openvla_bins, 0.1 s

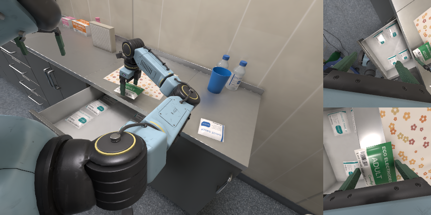R -161 -100 753, -23 68 70, 44 -57 70, 98. L -431 -206 553, -12 73 67, 97 -7 24, 110. Camera 656, 12 -73 -67

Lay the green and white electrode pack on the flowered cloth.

142 121 138 129 126 125 223 128 128 128 128 128 128 255
